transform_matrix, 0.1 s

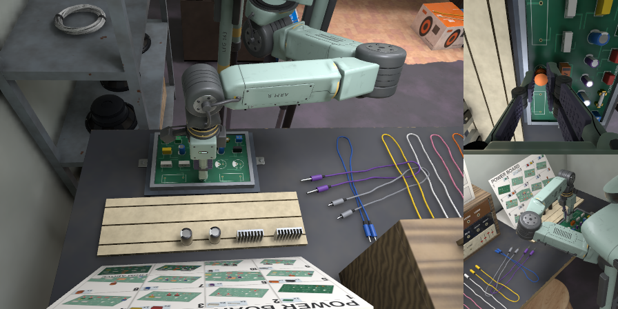R 641 -89 57, 0 0 -100, -97 -24 0, 16. Base. Camera 1051 11 694, -59 -5 -81, -18 98 6
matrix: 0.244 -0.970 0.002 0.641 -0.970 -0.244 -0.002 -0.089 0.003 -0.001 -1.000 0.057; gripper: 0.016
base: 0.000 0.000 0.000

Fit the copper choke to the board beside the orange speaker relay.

matrix: 0.244 -0.970 -0.002 0.641 -0.970 -0.244 -0.003 -0.089 0.002 0.003 -1.000 0.057; gripper: 0.000
